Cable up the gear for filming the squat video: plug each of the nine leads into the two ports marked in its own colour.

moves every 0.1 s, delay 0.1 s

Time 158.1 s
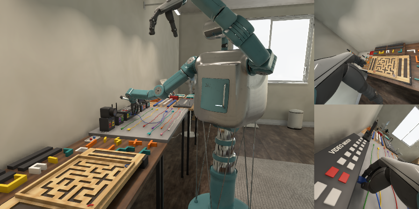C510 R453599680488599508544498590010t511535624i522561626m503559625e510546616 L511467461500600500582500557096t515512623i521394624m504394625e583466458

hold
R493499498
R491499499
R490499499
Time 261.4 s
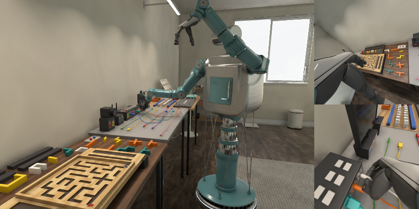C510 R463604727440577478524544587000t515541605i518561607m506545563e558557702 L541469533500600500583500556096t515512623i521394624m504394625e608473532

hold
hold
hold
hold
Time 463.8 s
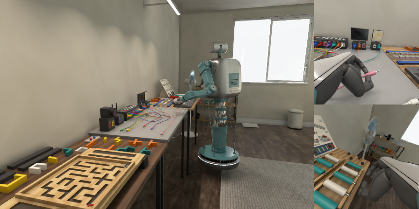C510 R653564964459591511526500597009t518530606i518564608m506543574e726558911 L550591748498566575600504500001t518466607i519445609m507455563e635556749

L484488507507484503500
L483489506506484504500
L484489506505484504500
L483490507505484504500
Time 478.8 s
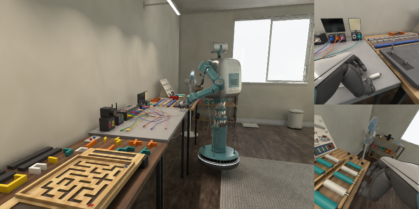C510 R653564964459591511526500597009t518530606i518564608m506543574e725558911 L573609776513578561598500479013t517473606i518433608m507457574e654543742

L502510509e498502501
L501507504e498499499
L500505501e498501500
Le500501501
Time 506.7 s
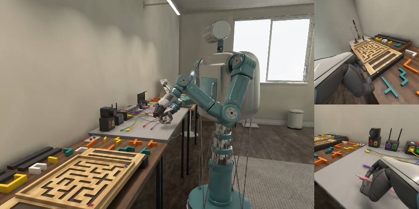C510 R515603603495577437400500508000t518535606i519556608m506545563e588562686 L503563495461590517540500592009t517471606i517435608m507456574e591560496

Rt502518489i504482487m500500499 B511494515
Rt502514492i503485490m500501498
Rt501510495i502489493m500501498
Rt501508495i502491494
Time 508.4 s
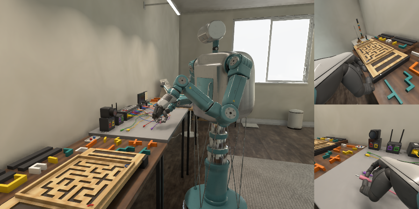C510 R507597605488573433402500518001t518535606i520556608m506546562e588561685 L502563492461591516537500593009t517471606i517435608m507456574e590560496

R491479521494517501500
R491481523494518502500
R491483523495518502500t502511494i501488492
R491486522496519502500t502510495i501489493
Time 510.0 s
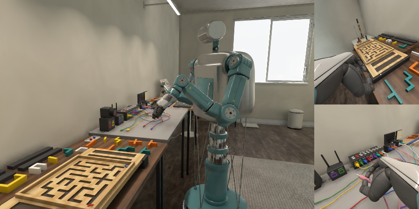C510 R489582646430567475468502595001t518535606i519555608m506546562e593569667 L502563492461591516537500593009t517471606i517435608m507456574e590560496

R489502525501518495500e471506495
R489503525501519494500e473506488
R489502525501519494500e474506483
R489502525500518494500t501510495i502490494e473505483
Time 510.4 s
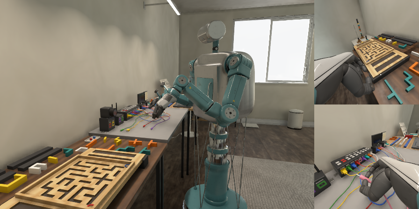C510 R484584657431572495495502600001t518535606i519555608m506546562e581572663 L502563492460591516537500593009t517471606i517435608m507456574e590560496

R488504526500517494500t501509495i502491494e473504480
R487506527499516492500
R487508528499515490500t501510495i502490494
R486511531498513487500t501512494i502488492
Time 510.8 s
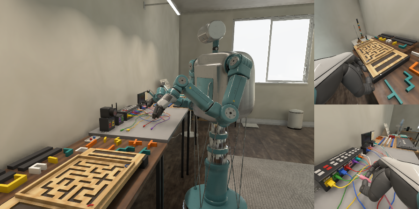C510 R479586669441580510519502598001t518535606i519555608m506546562e569572656 L502563492461591516537500593009t517471606i517435608m507456574e590560496

R485513533496511486500t501509496i502491494
R485514533495511485500t501511495i502489493
R485515533495510485500t501513493i502487491
R485515532495509486500t501516491i501485489
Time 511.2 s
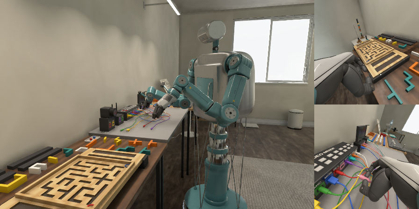C510 R474593683462592512535503593001t518535606i519555608m506546562e553569656 L502563492461591516537500593009t517471606i517435608m507456574e590560496

R485514530495509488500t502518490i503483488e464483510
R485513524496507491500t502519489i504482487
R485513518497505493500t503520488i504481486
R486512511
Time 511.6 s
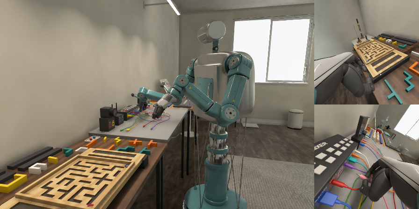C510 R468599694477597509546502589000t518535606i519555608m506546562e539562659 L502563492461591516537500593009t517471606i517435608m507456574e590560496

R488509507499501499500
R491506503500500500500
R495504501t502516490i504484488
R498502500t501512493i503487491m500500499
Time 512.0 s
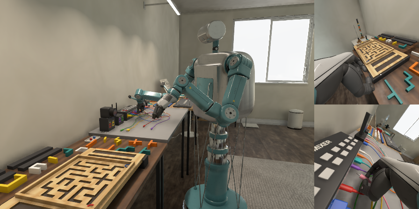C510 R464602696478597509546502589000t518535606i519555608m506546562e535559659 L502563492461591516537500593009t517471606i517435608m507456574e590560496

Rt500508496i502491494
hold
Rm500500501
hold
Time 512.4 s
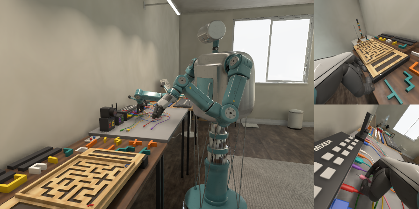C510 R464602696478597509546502589001t518535606i519555608m506546562e535559659 L502563492461591516537500593009t517471606i517435608m507456574e590560496

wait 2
R499500500499498500500
R498500501499495499500
R497499501498490498500
R496499501497487498500
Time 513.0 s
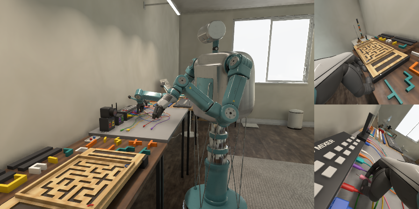C510 R463603696479598505539503592001t518535606i519555608m506546562e536559660 L502563492461591516537500593009t517471606i517435608m507456574e590560496

R495499502498489499500
R494500502498492499500
R495501501499495499500
R496500501
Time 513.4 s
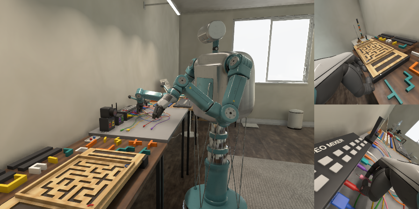C510 R461602696480598500527505596001t518535606i519555608m506546562e536559662 L502563492461591516537500593009t517471606i517435608m507456574e590560496

hold
hold
hold
hold
hold
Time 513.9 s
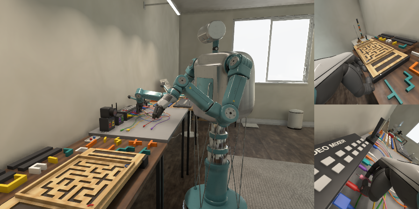C510 R460602696480598500527505596001t518535606i519555608m506546562e536558662 L502563492461591516537500593009t517471606i517435608m507456574e590560496

hold
hold
R498500500
R497500501
R496500501500499500500
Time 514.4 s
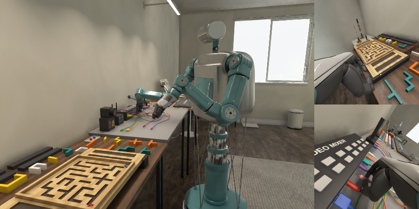C510 R460602696480598500527505596001t518535606i519555608m506546562e535558662 L502563492461591516537500593009t517471606i517435608m507456574e590560496

R495500501500499501500
R495500501500500502500
R496500502501500504500
R496500501501500506500t500510495i502489493
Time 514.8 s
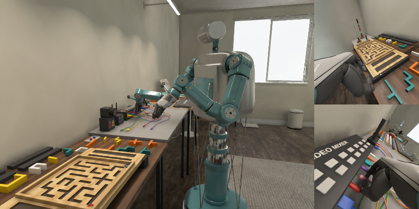C510 R458602697478597501527505596001t518535606i519555608m506546562e535558662 L502563492461591516537500593009t517471606i517435608m507456574e590560496

R496501501502500507500t501512494i503488492
R495501501502500506500t501514492i502486490m500499500
R495502501501500504500t502516491i502483488
R497502500500500503500t503518489i504482486
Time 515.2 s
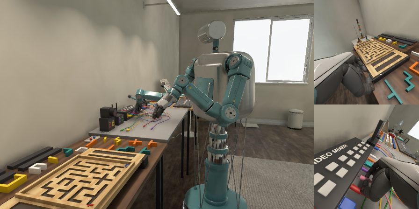C510 R457602697470595504527505596000t517535606i519555608m506545562e537559662 L502563492460591516537500593009t517471606i517435608m507456574e590560496

Rt504520488i505480485
hold
R497502500499499500500
hold
hold
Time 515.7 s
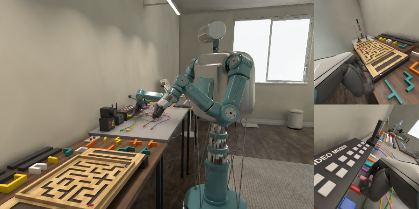C510 R457602697469595504527505596000t517535606i519555608m506545562e537560662 L502563492460591516537500593009t517471606i517435608m507456574e590560496

R496502500500499501500
R495502500500500503500
R494502500500500504500
R492502501500499504500
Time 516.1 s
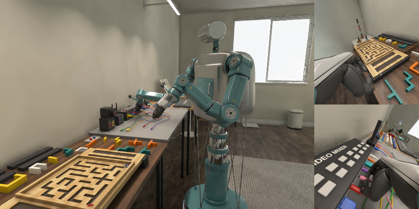C510 R457602697467594505527505596000t516535606i519556608m506545562e538560662 L502563492460591516537500593009t517471606i517435608m507456574e590560496

R492502501500499504500
R492502501500499504500
hold
R493502501
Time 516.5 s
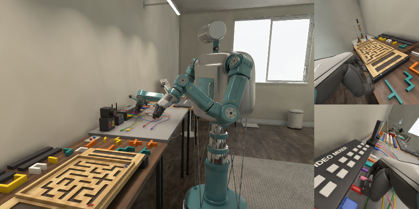C510 R456602697463593506527505596000t516535606i518556609m506545562e539561662 L502563492460590516537500593009t517471606i517435608m507456574e590560496

hold
hold
hold
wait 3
R493502501499499501500
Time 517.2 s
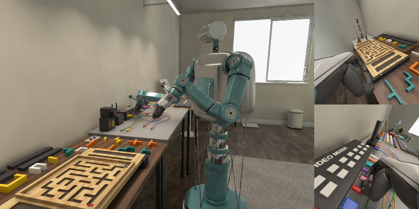C510 R456602697463593506527505596000t516535606i518556609m506545562e539561662 L502563492460590516537500593009t517471606i517435608m507456574e590560496

R493502501499501502500t505524483i506477480
R492503501500502503500t505525482i506476479
R491503501500502504500
R489503502500502504500t506525482
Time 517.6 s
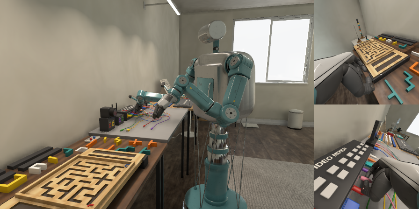C510 R455602697461592509531504595000t515536606i518556609m506545562e539561661 L502563492460590516537500593009t517471606i517435608m507456574e590560496

R488503502499502504500i507475478
R488503502499501504500
hold
R489503503500499502500
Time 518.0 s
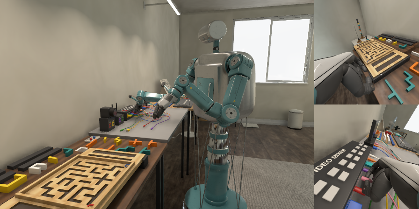C510 R455602697458590510534505594000t513536606i518556610m506545562e538561660 L502563492460590516537500593009t517471606i517435608m507456574e590560496

hold
hold
hold
hold
hold
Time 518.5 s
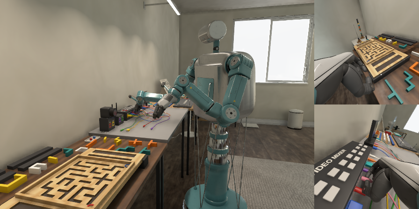C510 R454602697458590511534504594000t513536606i518556610m506545562e538560660 L502563492460590516537500593009t517471606i517435608m507456574e590560496

R494501501t504513492i503485490
R498500501t500500499i500500499
R498499501t500499500i500501500
R498498501t500498500i500502500
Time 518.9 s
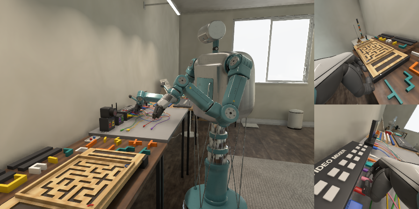C510 R454602697457590511534505594000t513536605i518557610m506545562e539561660 L502563492461591516537500593009t517471606i517435608m507456574e590560496

R501499500499498501500t500497500i500502500
R504500499500498501500t500497500i500503499
R508501498501498502500t502494501i499509499m500499504
R510501498501497503500t503497501i499508498m500499506
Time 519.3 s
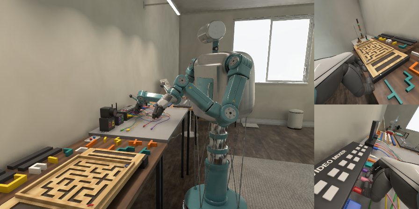C510 R456602697455589510531505595008t514530606i518563609m506544565e542563660 L502563492461591516537500593009t517471606i517435608m507456574e590560496

R511502498500497503500t504498500i499507498m500500506
R509503498500497503500t503500500i500502499m500500506
R506504498501498502500i500498500m500500506
R504504499501499502500
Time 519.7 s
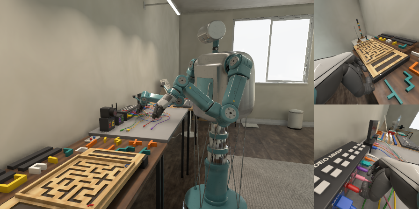C510 R459603696451587509527505596010t517530606i517566607m506544572e549566661 L502563492461591516537500593009t517471606i517435608m507456574e590560496

hold
Ri500498500m500500501
hold
Ri500498500
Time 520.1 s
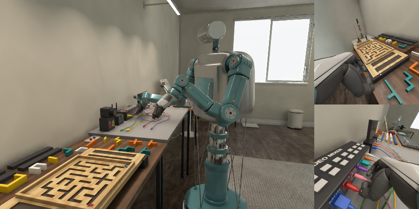C510 R460603696450586509527505596009t517530606i518564608m506544574e550566661 L502563492461591516537500593009t517471606i517435608m507456574e590560496

hold
hold
Rt500504500i501495500
hold
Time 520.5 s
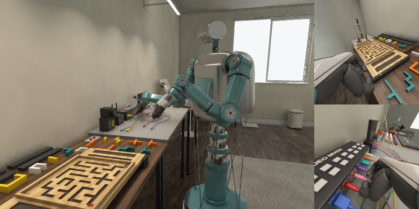C510 R460603696450586509527505596008t517531606i518563608m506544574e550566661 L502563492461591516537500593009t517471606i517435608m507456574e590560496

Rt500504500i500495500
Ri500495500
Rt500502500i500495500
Rt500502500i501494499
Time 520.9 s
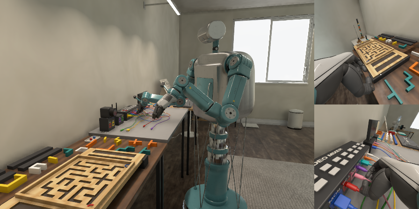C510 R460603696450586509527505596000t517535606i518557608m506544574e550566661 L502563492461591516537500593009t517471606i517435608m507456574e590560496

Rt500502500i501494499
Rt500503500i501495499
Rt501503498i501496498
Rt501512493i502489492m500500497
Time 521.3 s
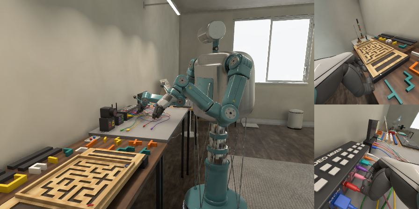C510 R460603696450586509527505596000t517536607i519553608m506544574e550566661 L502563492461591516537500593009t517471606i517435608m507456574e590560496

Rt503519488i504482487
Rt503520487i504481485m500500497
R499500500t503520487i504480485m500500497
R497500500t502517490i504483488m500500497
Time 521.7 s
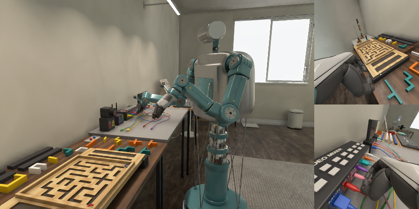C510 R460603696450586509527505596000t518537606i519553608m507544570e550566661 L502563492461591516537500593009t517471606i517435608m507456574e590560496

R495500501t502513493i503486491m500500497
R492500501500501501500t502515491i503485489m500500497
R490500502500501502500t503517490i504483488m500500497
R489498501501501503500t503518488i504481486m500500497
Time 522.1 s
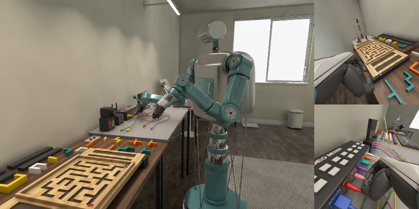C510 R459604697450586510529506596000t517537606i519553608m507544566e548566661 L502563492460591516537500593009t517471606i517435608m507456574e590560496

R488497502501501503500t504520487i505480484m500500497
R488497502501501502500m500501498
R491497501
R491497501500500502500m500501499
